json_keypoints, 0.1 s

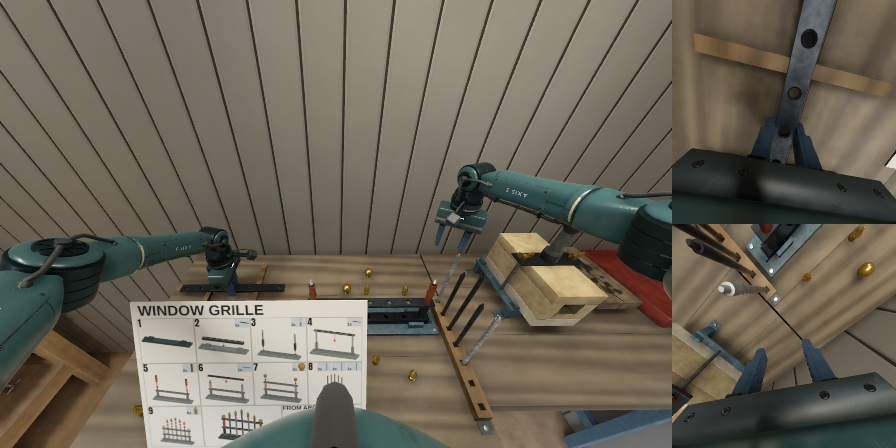R 594 -327 180, 1 0 -100, 48 88 0, 49. L 568 327 15, 0 1 -100, -100 0 0, 25. Base. Camera 116 0 614, 80 0 -60, 0 -100 0
{"right": {"points": [593.5, -326.8, 300.4, 577.5, -357.4, 180.3, 610.8, -296.7, 180.4]}, "left": {"points": [568.3, 325.7, 134.8, 545.6, 326.7, 14.8, 590.4, 326.6, 14.7]}, "base": [0.0, 0.0, 0.000]}

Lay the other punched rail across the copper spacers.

{"left": {"points": [568.2, 325.6, 147.3, 551.2, 326.7, 27.3, 584.9, 326.6, 27.3]}, "base": [-0.1, 0.1, 0.000]}
